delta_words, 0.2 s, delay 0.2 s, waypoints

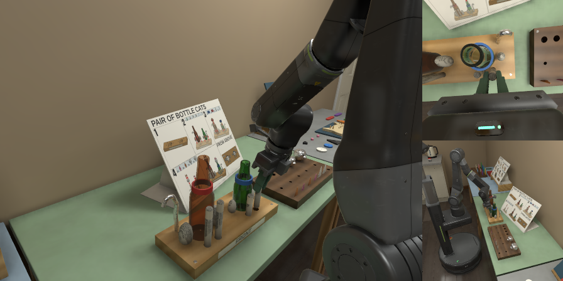R 157 373 646, -20 96 18, 69 1 73, 16. Base. Camera 483, 2 35 94, 100 -5 0

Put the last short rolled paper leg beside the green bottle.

R left 1 down 16 away 1 cw 1 close 5 B500500500
